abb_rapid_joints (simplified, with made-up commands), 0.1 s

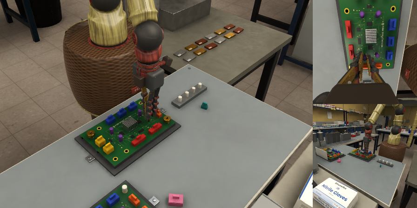R joints 22 3 39 103 0 35 67, 459 -176 950, 0 0 -100, -100 0 0, 10. Torso joints 253. Base. Camera 994 -690 1610, -53 55 -65, 71 70 1
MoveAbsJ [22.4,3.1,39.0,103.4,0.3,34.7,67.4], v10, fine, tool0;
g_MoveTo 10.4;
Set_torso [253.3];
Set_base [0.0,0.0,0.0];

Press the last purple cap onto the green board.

MoveAbsJ [22.4,3.6,39.3,103.2,0.2,34.0,67.5], v40, fine, tool0;
g_MoveTo 0.2;
Set_base [0.2,0.0,0.0];
